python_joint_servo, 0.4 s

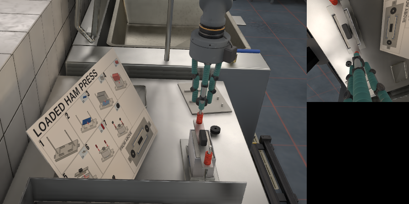R joints 16 -30 34 80 -22 79 -119, 615 52 174, -1 0 -100, 94 35 -1, 31. Torso joints 797. Base. Camera 801 899 706, -5 -84 -54, -100 3 5
arm.servo_j([0.284, -0.519, 0.599, 1.389, -0.392, 1.373, -2.084])
arm.gripper.move(0.031)
torso.move(0.797)
base.move(0.000, 0.000, 0.000)

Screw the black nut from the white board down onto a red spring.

arm.servo_j([0.290, -0.524, 0.601, 1.403, -0.383, 1.352, -2.075])
arm.gripper.move(0.028)
